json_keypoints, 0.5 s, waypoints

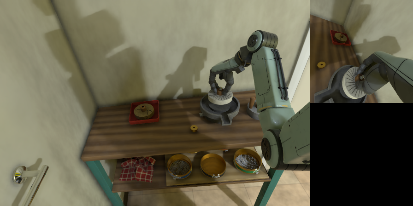R 439 -393 140, 0 0 -100, 98 -20 0, 20, tips 20 35 149, 31 73 150, 8 75 149, -13 52 67. Base. Camera 190 276 647, 55 -56 -62, -78 -61 -14
{"arm": {"points": [439.4, -393.6, 260.5, 419.7, -389.5, 140.5, 458.7, -397.4, 140.4], "thumb": [19.9, 34.8, 148.6], "index": [31.1, 72.9, 150.1], "middle": [7.9, 74.6, 149.2], "ring": [-13.3, 51.8, 67.3]}, "base": [0.0, 0.0, 0.000]}

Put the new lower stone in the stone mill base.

{"arm": {"points": [439.2, -393.5, 234.3, 427.2, -391.3, 114.3, 451.5, -396.3, 114.4], "thumb": [21.4, 57.6, 141.7], "index": [28.8, 60.9, 146.3], "middle": [7.5, 64.4, 144.8]}, "base": [0.1, 0.0, 0.000]}
